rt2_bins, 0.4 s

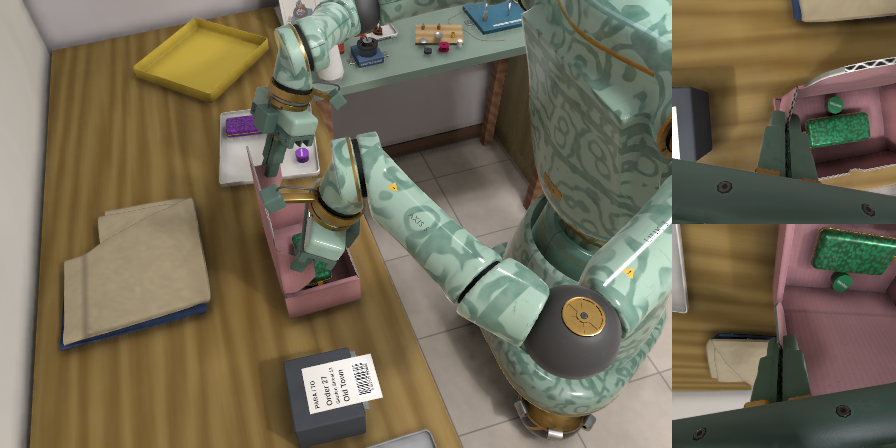R 642 -109 150, 40 14 -91, -36 93 -1, 1. L 640 91 148, 41 -14 -90, -33 -94 0, 1. Base. Camera 691 593 824, -14 -63 -77, -96 28 -6

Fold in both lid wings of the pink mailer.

0 119 134 125 135 110 77 254 120 121 124 123 110 180 255 128 128 128
